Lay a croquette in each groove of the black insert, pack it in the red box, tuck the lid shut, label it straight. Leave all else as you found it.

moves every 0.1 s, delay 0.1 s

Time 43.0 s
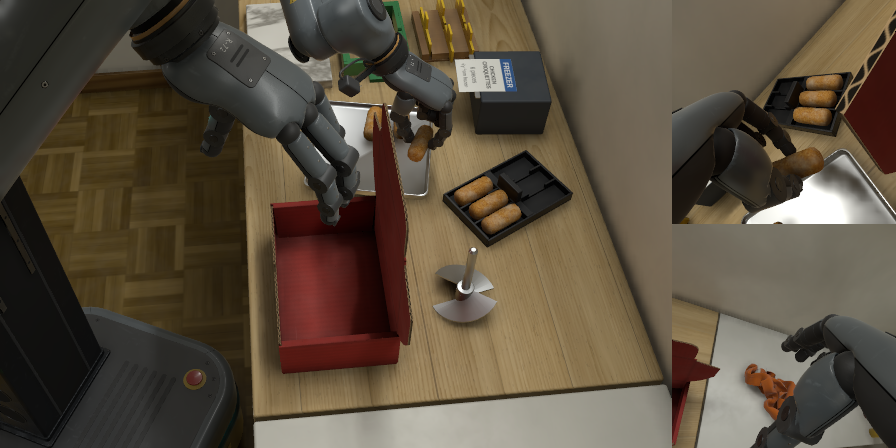C553 R483630360501600500594499465096t517487622i529606623m506607625r482607621e409619305 L528726457499600500404499526009t517471623i525437625m506455563r486458556e457640532

L533501494500529500500e515496489
L539501492500525499500e521500483
L549501489499518499500
L554501488499512500500
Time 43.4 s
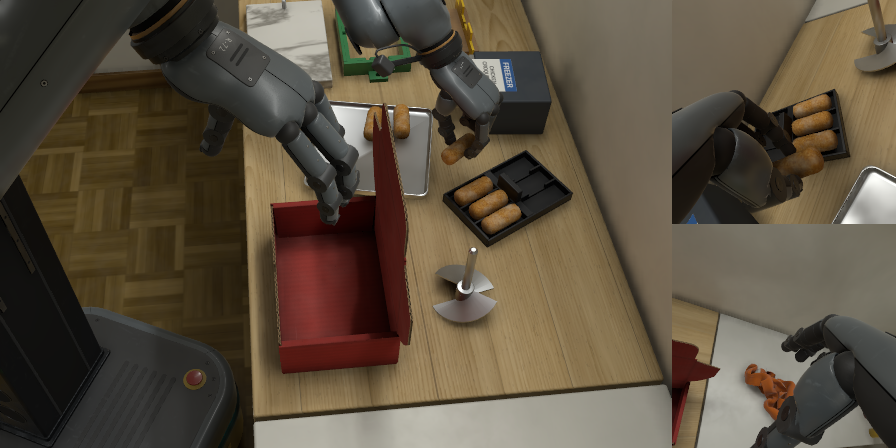C553 R483629360501600500594499465096t517487622i529606623m506607625r482607621e409618304 L546726454500600500419500559009t517471623i525437625m506455563r486458556e467640524

L550501489500509500500
L542500490500508499500
L530500493500506499500
L519500496500503500500
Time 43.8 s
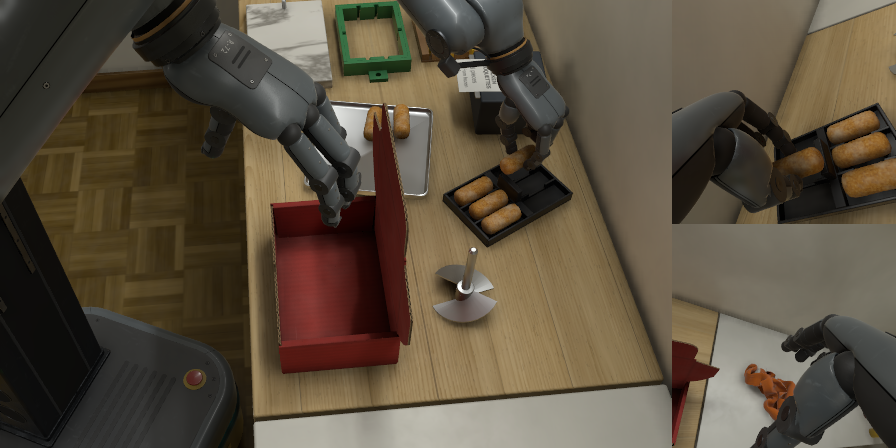C553 R483630360501600500594499465096t517487622i529606623m506607625r482607621e409618304 L564727450500600500427500568009t517471623i525437625m506455563r486458556e476643513

L509499499
hold
hold
hold
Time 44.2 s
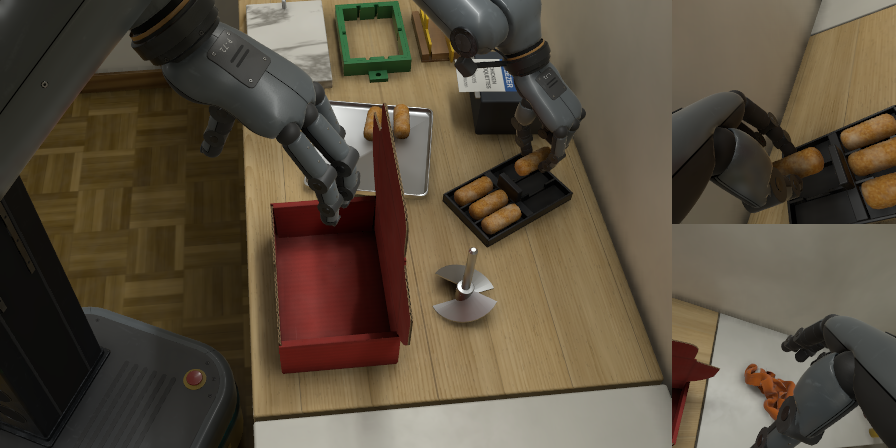C553 R483630360501600500594499465096t517487622i529606623m506607625r482607621e409618304 L567727449500600500428500569009t517471623i525437625m506455563r486458556e479645508

hold
L502512501
L504523502
L503524501
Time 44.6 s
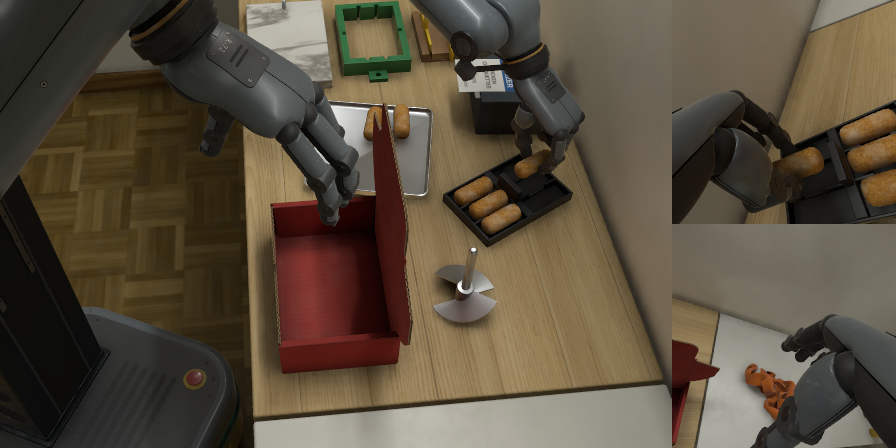C553 R483630360501600500594499465096t517487622i529606623m506607625r482607621e409618304 L568730450500600500428500569009t517471623i525437625m506455563r486458556e479646507

L502519501t501493498i499507498
L500514501t501498499i500502499
L499509499t500501500i500499500
Lt500501500i500499500
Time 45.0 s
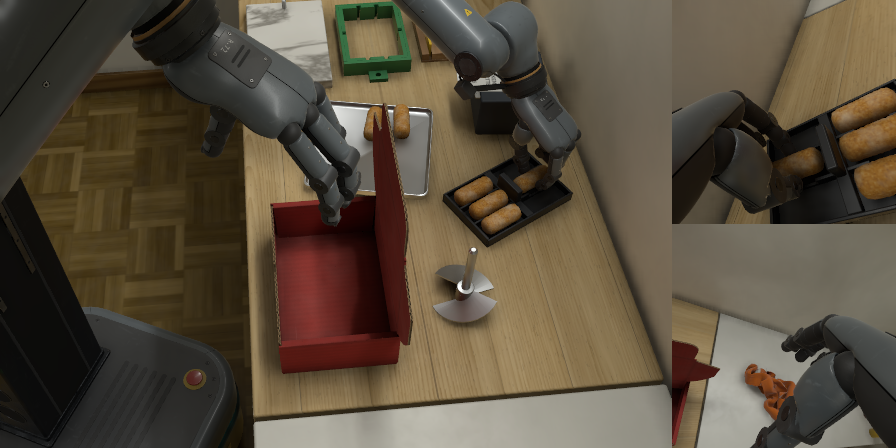C553 R483630360501600500594499465096t517487622i529606623m506607625r482607621e409618304 L568739450500600500427500569011t517472623i525436625m506455563r486458556e480652504

Lt500502500i500498500
Lt500502500i500498500
Lt500502500i500498500
L500498500t500502500i500497500m500500502r500501502
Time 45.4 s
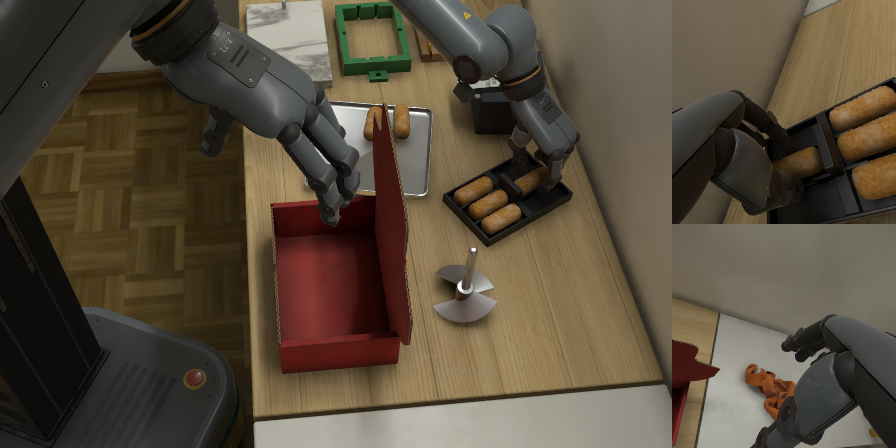C553 R483630360501600500594499465096t517487622i529606623m506607625r482607621e409618304 L568739450500600500427500569013t516474623i525434625m506455563r486458556e480652504

L500488500t500502500m500501506r500501505
L499478501t500503500i500497500m500500506r500501505e500485508
L497474502t500506500i500494500m500500506r500501505
L493477504m500500506r500501505
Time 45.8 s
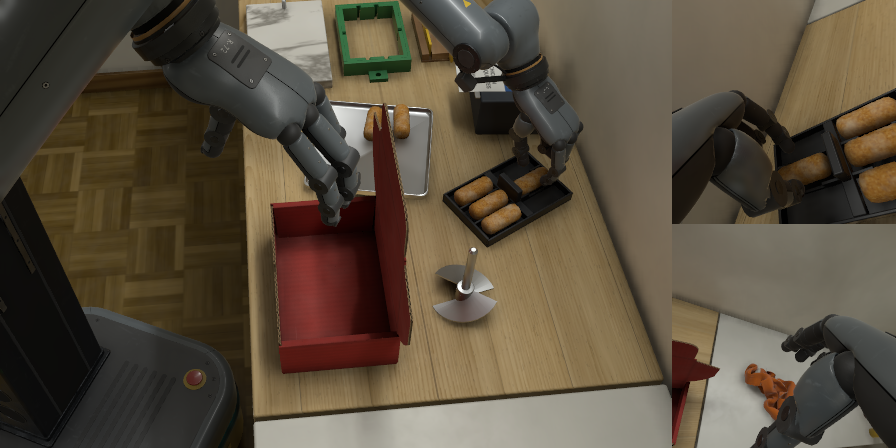C553 R483630360501600500594500465096t517487622i529606623m506607625r482607621e409618304 L568733450500600500427500569017t516477623i526430625m506456569r487459561e479649505

L485484509500495499500r500501505
L475492515499488498500m500501504
L464499520498484497500
L457501522497483497500r500500501
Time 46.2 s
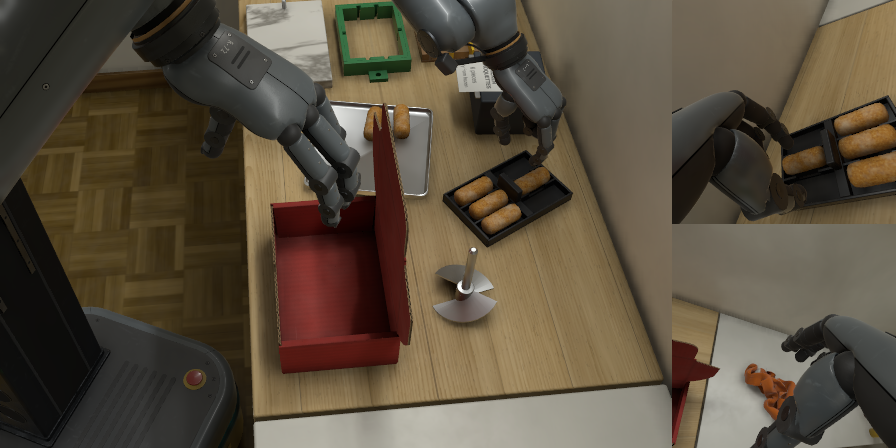C553 R483630360501600501594500465096t517487622i529606623m506607625r482607621e409619304 L560727455502600499420502560024t516481623i526426625m506456574r487460566e474642515

L452503524497481497500
L447504528497479496500
L443504530497478496500
L442503531497478496500
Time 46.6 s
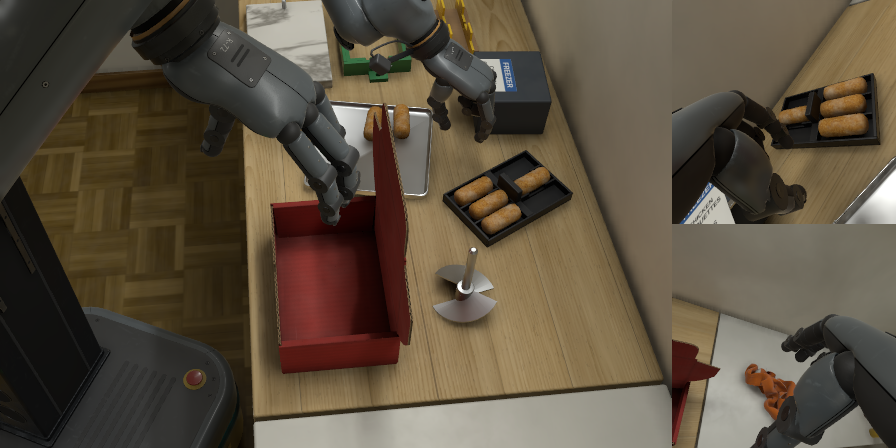C553 R483630360501600500594500465096t517487622i529606623m506607625r482607621e409619305 L535728468509600497405510530024t516481623i526426625m506457575r487460567e453639534

L444503529497479496500
L449503526498481496500
L458503521498484497500
L470502516498488498500
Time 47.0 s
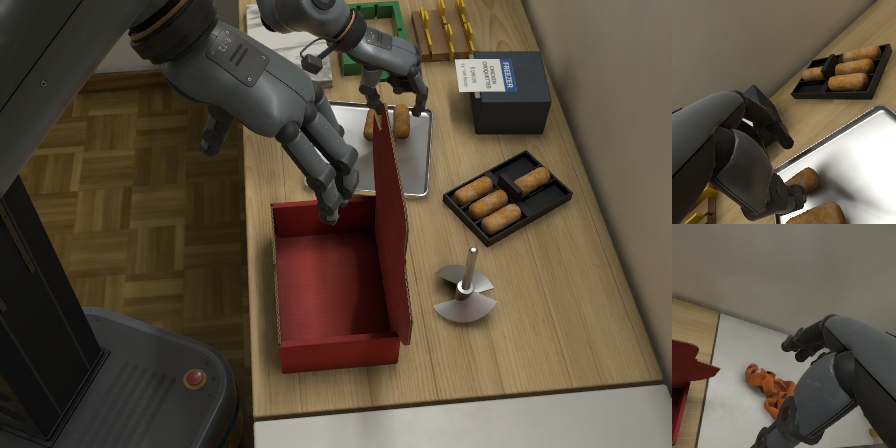C553 R483630360501600500594500465096t517487622i529606623m506607625r482607621e409619304 L513728478517599496401517501024t516481623i526426625m506457575r487460567e443628539

L482502511499492499500
hold
L498501502
hold
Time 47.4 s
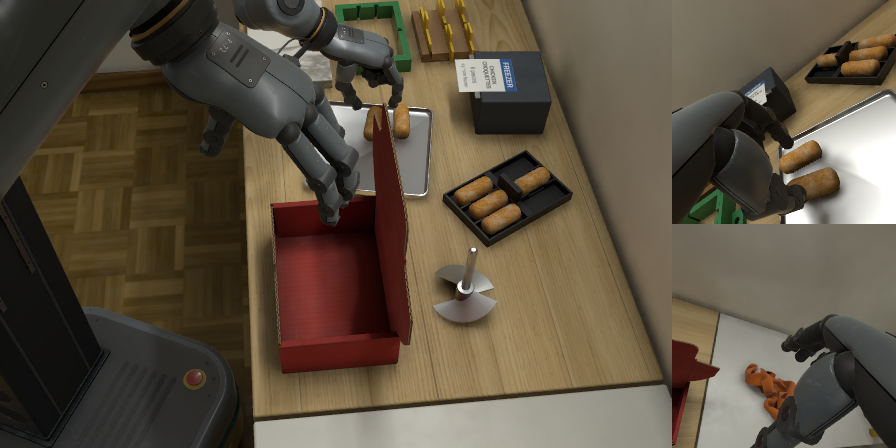C553 R483630360501600500594500465096t517487622i529606623m506607625r482607621e409619304 L508728481518598497402518494024t516481623i526426625m506457575r487460567e442625539

hold
hold
L500510500
L499520500t501498500i500502500
L499522500t500492500i499508500
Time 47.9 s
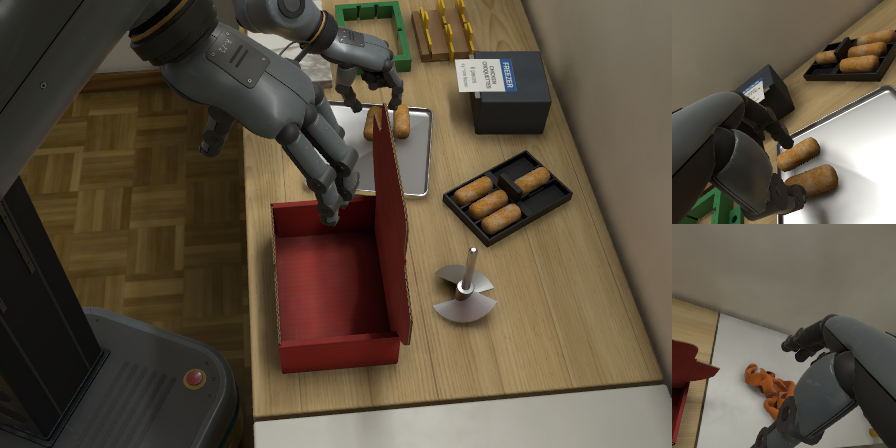C553 R483630360501600500594499465096t517487622i529606623m506607625r482607621e409619304 L508733481518598497402517494023t516481623i526426625m506457575r487460567e442630539

L500518501t501488500i499511500
L500513501t500489500i499511500
L500508500t500496500i500502500
Li500503499m500500499r500500499e503502498
